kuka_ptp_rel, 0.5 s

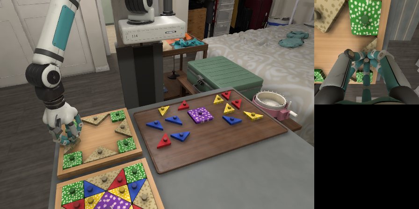R joints 37 58 80 0 42 101, 556 -375 46, 0 0 -100, -74 -68 0, 19, tips 0 -18 147, 17 -5 147, 10 14 147, -10 14 146, -17 -5 147. Torso joints 712. Base. Camera 1124 -172 537, -80 18 -58, 25 97 -4

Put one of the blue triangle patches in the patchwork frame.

PTP_REL {A1 -0.75, A2 -4.31, A3 3.10, A4 0.00, A5 1.18, A6 0.50}
GRIP(22.9)
SET_thumb({thumb_x 0.0, thumb_y -1.8, thumb_z 0.0})
SET_index({index_x 2.5, index_y -0.8, index_z 0.0})
SET_middle({middle_x 2.0, middle_y 2.2, middle_z -0.1})
SET_ring({ring_x -1.5, ring_y 1.8, ring_z 0.0})
SET_little({little_x -2.3, little_y -1.4, little_z -0.1})
